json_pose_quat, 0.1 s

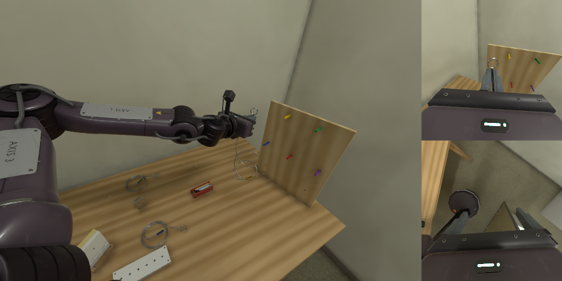R 343 -521 1259, 0 0 -100, 0 -100 0, 110. L 659 165 1156, 93 -27 -23, -27 -96 2, 4. Base. Head 28 37. Camera 131 41 1461, 70 37 -61, 47 -88 0
{"right": {"position": [0.343, -0.521, 1.259], "rotation": [0.000, -1.000, 0.000, 0.001], "gripper": 0.110}, "left": {"position": [0.659, 0.165, 1.156], "rotation": [0.092, 0.779, -0.101, 0.612], "gripper": 0.004}, "base": [0.000, 0.000, 0.000], "head": [0.489, 0.647]}

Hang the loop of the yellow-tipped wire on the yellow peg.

{"right": {"position": [0.343, -0.522, 1.259]}, "left": {"position": [0.679, 0.128, 1.137], "rotation": [0.137, 0.745, -0.154, 0.635], "gripper": 0.000}}
